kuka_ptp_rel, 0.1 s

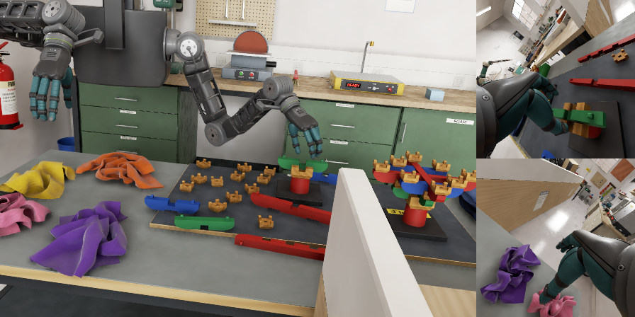R joints 102 17 -92 81 -113 78 -113, 636 5 304, 0 0 -100, 100 0 0, 96, tips 15 -12 123, 21 106 124, 4 106 125, -13 107 122. L joints 0 20 46 120 14 -83 -13, 391 638 158, 5 29 -96, -87 -45 -19, 66, tips 15 -6 125, 24 -87 126, 7 -87 125, -10 -41 66. Torso joints 337. Base. Camera 1573 373 549, -94 5 -34, 2 100 7

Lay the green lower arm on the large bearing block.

L: PTP_REL {A1 1.09, A2 -0.56, A3 -0.36, A4 0.10, A5 -2.50, A6 -1.15, A7 2.97}
L: GRIP(66.3)
